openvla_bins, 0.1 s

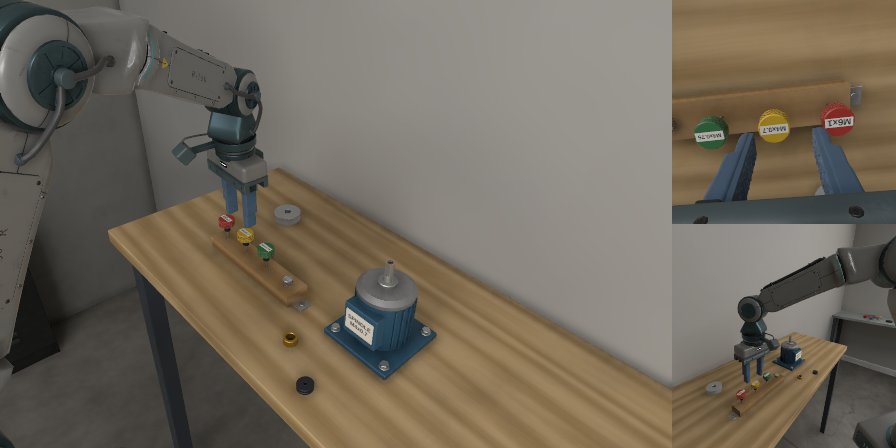R -169 -20 862, -5 81 59, -69 -45 57, 44. Base. Camera 1437, 5 -83 -55

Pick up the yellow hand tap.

128 128 128 128 128 128 103 128 128 128
